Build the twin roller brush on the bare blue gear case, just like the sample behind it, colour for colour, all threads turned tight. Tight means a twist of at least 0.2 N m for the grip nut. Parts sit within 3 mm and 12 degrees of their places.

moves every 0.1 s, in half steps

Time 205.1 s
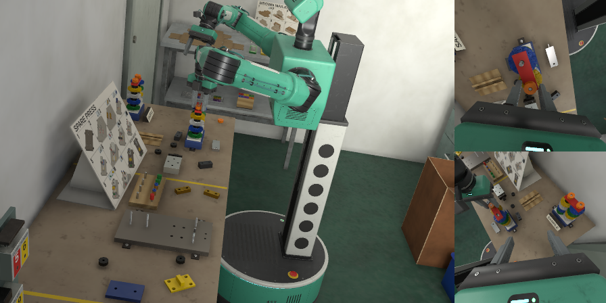C528 R488674784473582449412500547073e531651897 L504707725500600500586500449036e518631636

L503498499500500500464
hold
hold
hold
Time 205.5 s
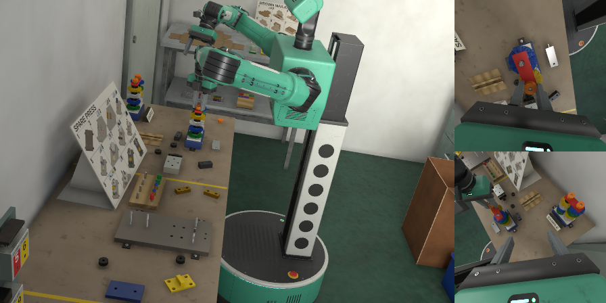C528 R488674784473582449412500547073e531651897 L504707725500600500586500449026e518631636

L503498499500508500500
L503498499500546500500
L503498499500586500500e496518496
L503498499500604500500
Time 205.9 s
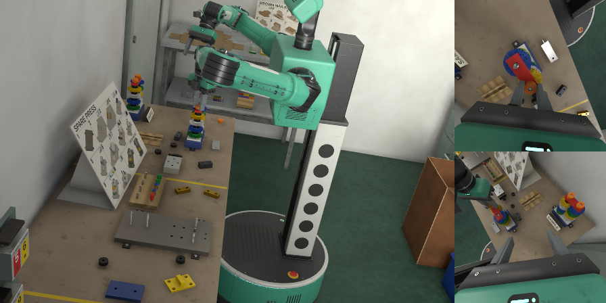C528 R488674784473582449412500547073e531651897 L504707725500600500565500424026e517633635

L503498499500606500500e496514498
L503498499500608500500
L504498497500608500500
L504500497500606500500e497518496
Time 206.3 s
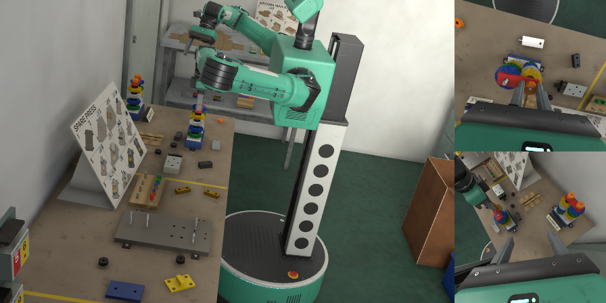C528 R488674784473582449412500547073e531651897 L504707725500600500490500400024e517637634

L504500497500598500500
L504498497500564500500
L502498496500526500500
hold
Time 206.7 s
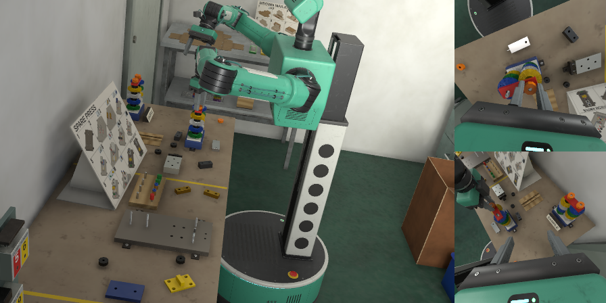C528 R488674784473582449412500547073e531652897 L504707725500600500447500415025e517639634

hold
L501500498500520500500
L501500498500538500500
L502500496499546502500
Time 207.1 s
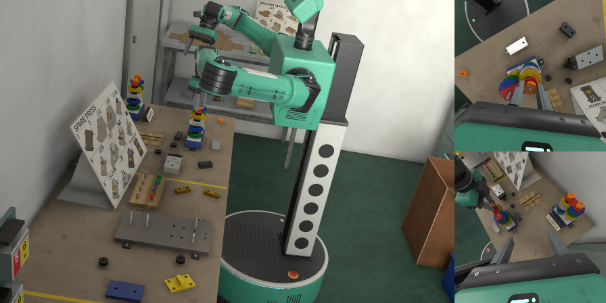C528 R488674784473582449412500547073e531652897 L504707725500600501436500423026e516640633

L502500496499544502500e499500502
L502498496498528499500
hold
hold
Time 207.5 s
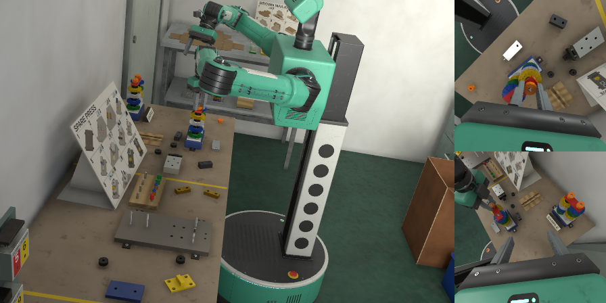C528 R488674784473582449412500547073e531651897 L504707725500600500422500438025e516640634

hold
L501498498501500503517
hold
L503500499500500500500
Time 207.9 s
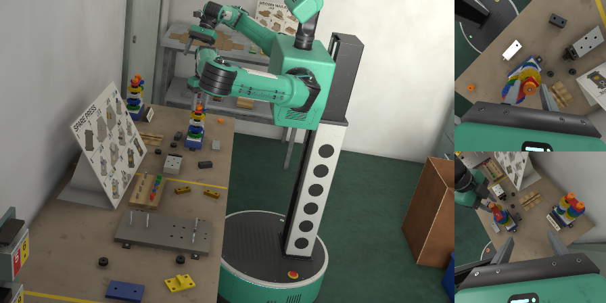C528 R488674784473582449412500547073e531651897 L504707725500600500421500438042e517640633

L503500499
L502498501500476500500
L502496501500430500500
L503494499500400500500e503484504
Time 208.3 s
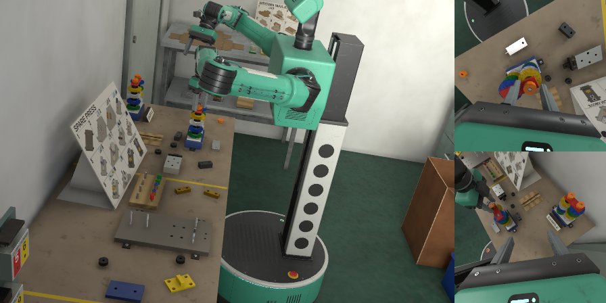C528 R488674784473582449412500547073e531651897 L504706725500600500447500415042e516639634

L501494498500392500500
L503494499500390500500e504480502
L503494499500390500500
L501494498499390502500
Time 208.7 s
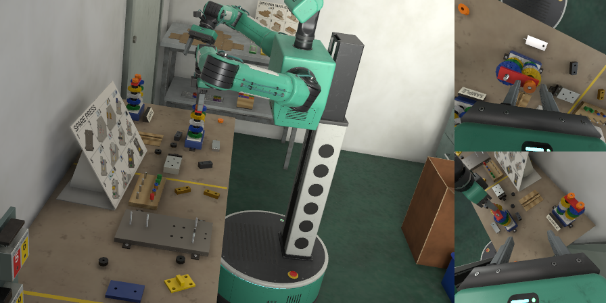C528 R488674784473582449412500547073e531651897 L504705725500600500527500404042e517635634

L501496498502390501500e507478504
L503494499502390501500
L503492499500390500500
L503494499500390500500e504480506
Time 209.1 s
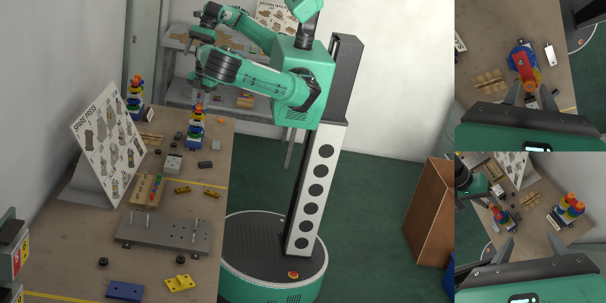C528 R488674784473582449412500547073e531651897 L504704725500600500590500456042e519630635

L503496499500390500500
L503494499500390500500e506474510
L502494501502390501500
L502482501501416503500
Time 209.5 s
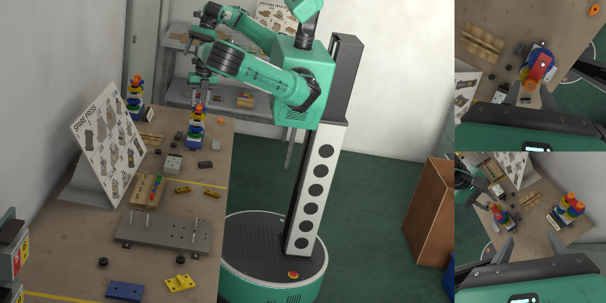C528 R488674784473582449412500547073e531651897 L504703725500600500594500535042e520624637

L503462499500460500500
L507456504500486500500
L515470514500488500500
L526492529500480500500e492478530
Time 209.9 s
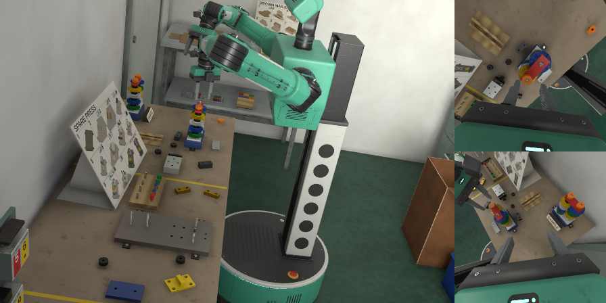C528 R488674784473582449412500547073e531651897 L506696727500600500587500549042e522620638

L536510540500470500500e484476546
L542518550500466500500
L544520551500464500500
L544520551500462500500
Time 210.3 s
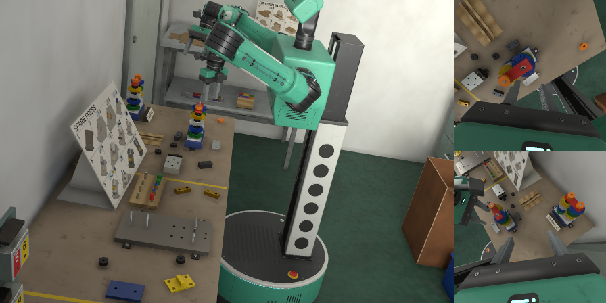C528 R488674784473582449412500547073e531651897 L515701738500600499571500570042e518615649

L544520551502462501500
L543522553502464501500
L539526553500464500500
L533530555501462498500e481488578
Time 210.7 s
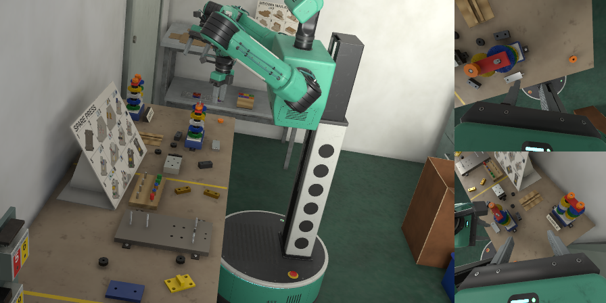C528 R488674784473582449412500547073e531651897 L523706750500600499549501587042e513611665

L529532555503462499500e484492581
L525536557502464501500
L520542559500464500500
L514546563500462500500
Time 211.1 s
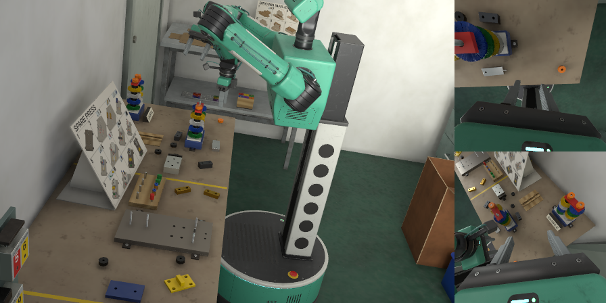C528 R488674784473582449412500547073e531651897 L528715763500600499522501598042e509610684

L509548563502462501500
L508550564502464501500
L506550563502464501500
L506552563502464501500
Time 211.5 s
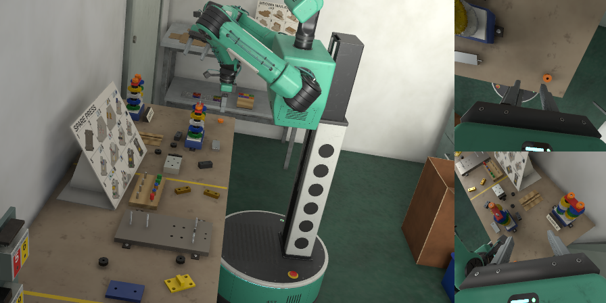C528 R488674784473582449412500547073e530651897 L529727778500600500494500600042e507615704

L506550563502464501500
L505546556500466500500
L505534545500474500500e490546542
L505522527502484501500e487544518
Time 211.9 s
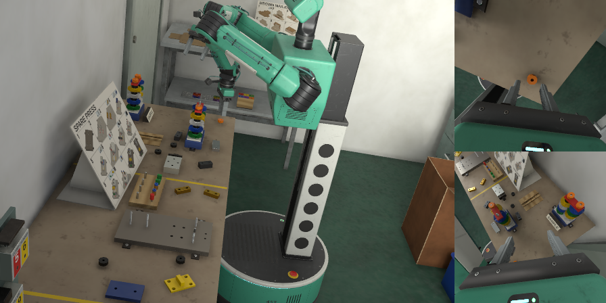C528 R488674784473582449412500547073e530651897 L530736789500600499472501596042e506624719

Le492522503
hold
L503498499
L502498501500500500500
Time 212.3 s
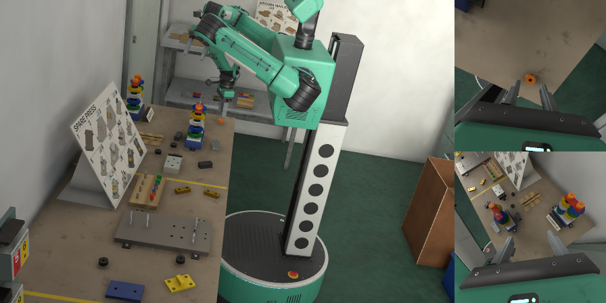C528 R488674784473582449412500547073e530651897 L530737790500600500470500595042e506626719

hold
hold
L502520496e487530496
L502540496e477560493
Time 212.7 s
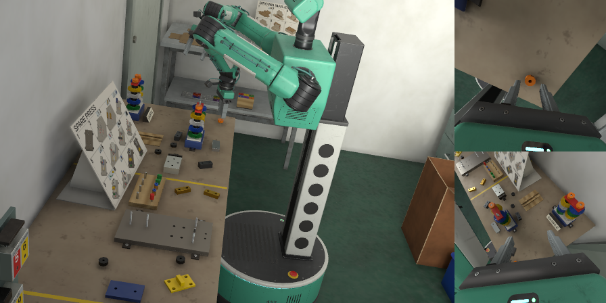C528 R488674784473582449412500547073e530651897 L530740790500600500470500595042e505628719

L499546497e475570492
L499540497e479564492
L502522496e489538495
L504506497e496514498
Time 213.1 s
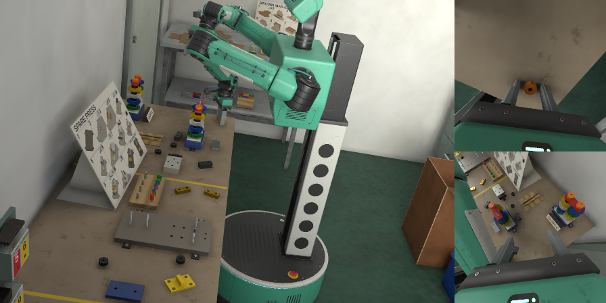C528 R488674784473582449412500547073e530651897 L529747790500600500470500595042e501640718

L503498499
hold
L501498498500500500460
L501498498500500500460
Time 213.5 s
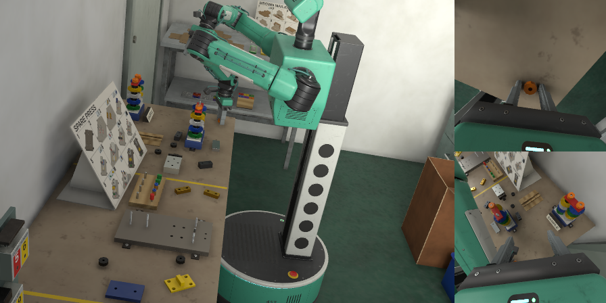C528 R488674784473582449412500547073e530651897 L529747790500600500470500595027e500641718

L501498498500500500463
hold
L504494497
L503472495502498501500
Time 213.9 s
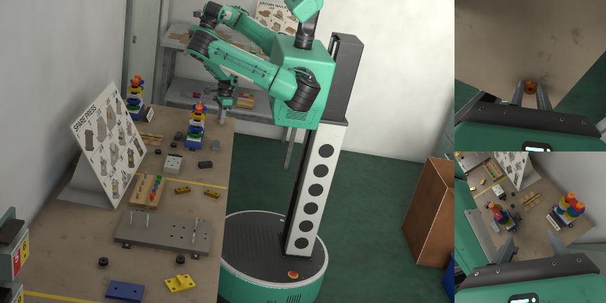C528 R488674784473582449412500547073e530651897 L529746790500600500470500595026e500640718

L502448487502496501500
L500434460500486500500
L499430430498472499500
L495430415500466500500
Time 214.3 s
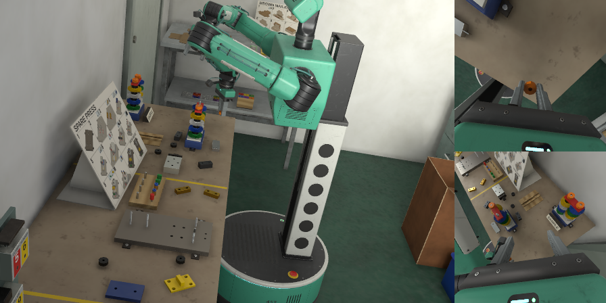C528 R488674784473582449412500547073e530651897 L529731779500600500456500590026e501631707

L489434410500464500500
L479434411498462499500
L470436416498462499500
L461436420500462500500
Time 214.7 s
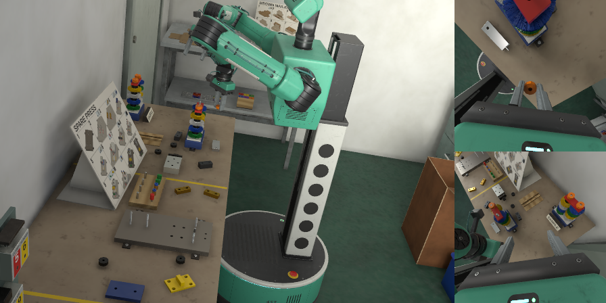C528 R488674784473582449412500547073e531651897 L523717761500600500433500574026e505619684

L453434423500462500500e536464397
L444434428498464499500e540468406
L440440437498466499500
L449450450500470500500
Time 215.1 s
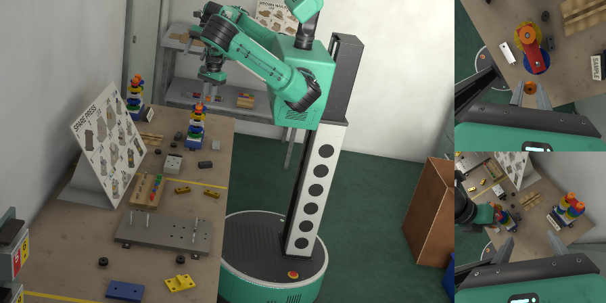C528 R488674784473582449412500547073e531652897 L511704746500600500415500553026e513613662

L461462462500478500500
L481480479
L495494493499498502500
hold
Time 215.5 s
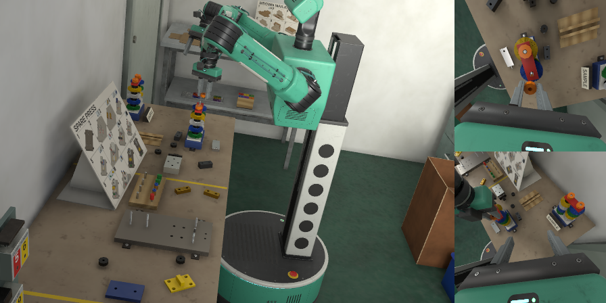C528 R488674784473582449412500547073e531651897 L507700743500600500412500547026e516611656

hold
L500500496500494500500
L498500490500486500500
L497500487500484500500
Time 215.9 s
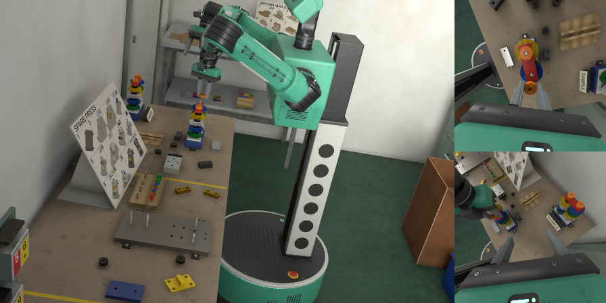C528 R488674784473582449412500547073e531651897 L506701741500600500409500541026e517611656

L499502488500486500500
L498502490500486500500
L496502489500484500500
L497500487500484500500
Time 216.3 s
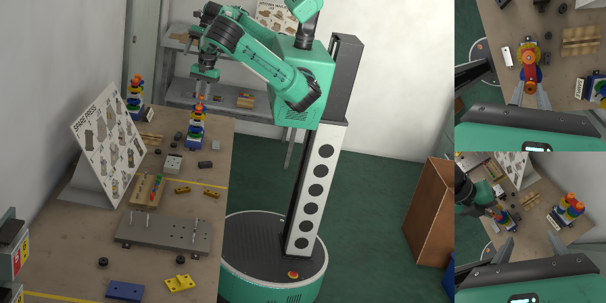C528 R488674784473582449412500547073e531651897 L505701739500600500405500531026e517611655

L497502487500486500500
L498506490500488500500
L499510493500492500500
L502514496
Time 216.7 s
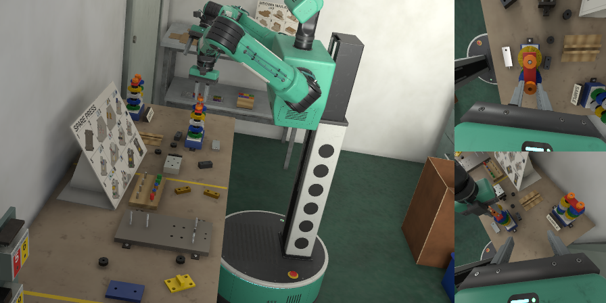C528 R488674784473582449412500547073e531651897 L504703738500600500403500523026e518611654

L501516498502506501500
L501512498500546500500
L501502498500588500500
L501498498499606502500e487530489
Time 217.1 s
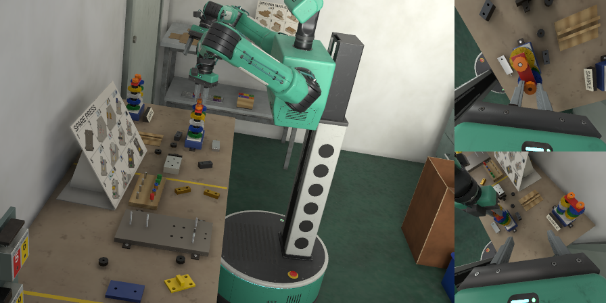C528 R488674784473582449412500547073e531651897 L504705738500600500422500563026e516616652

L501498498499608502500
L501498498500608500500
L501498498500608500500e489530490
L501498498500608500500
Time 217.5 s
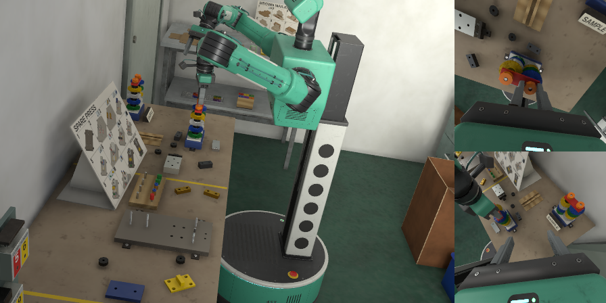C528 R488674784473582449412500547073e531651897 L504705738500600500493500600026e513622650

L503498499500608500500
L503498499500608500500e492526494
L503498499500608500500
L503498499500608500500
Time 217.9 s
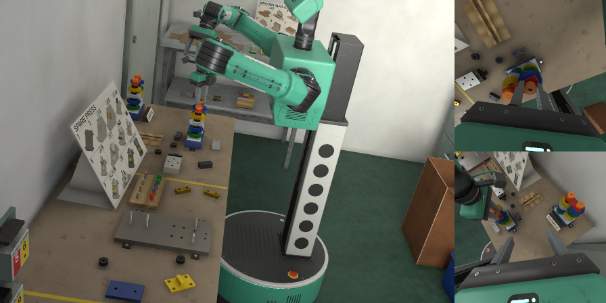C528 R488674784473582449412500547073e531652897 L504705738500600500569500573026e511628648

L503498499500608500500e492524494
L503498499500608500500
L503498499500610500500
L503498499500608500500e495522497
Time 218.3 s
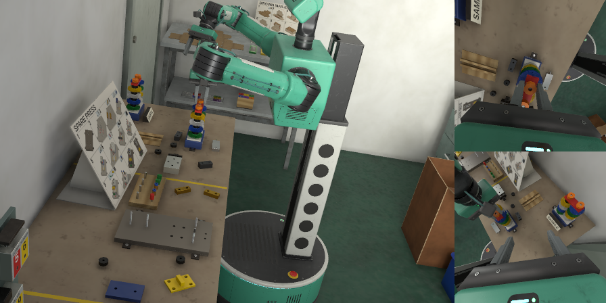C528 R488674784473582449412500547073e531651897 L504705738500600500600500499026e510633647

L503498499500608500500
L504498497500608500500
L504498497500608500500e496518500
L504498497500610500500
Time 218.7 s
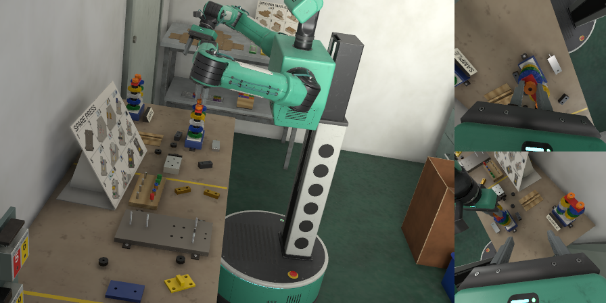C528 R488674784473582449412500547073e531651897 L504705738500600500567500426026e509638646

L504498497500610500500
L504498497500608500500e496518498
L504498497500608500500
L504498497500608500500
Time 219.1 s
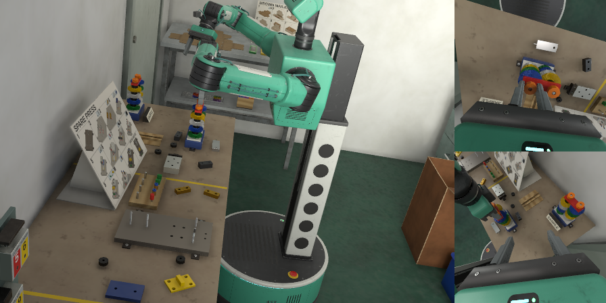C528 R488674784473582449412500547073e531651897 L504705738500600500492500400026e508642646

L504498497500610500500e497518496
L504498497500610500500
L504498497500608500500
L502498496500608500500e498514499
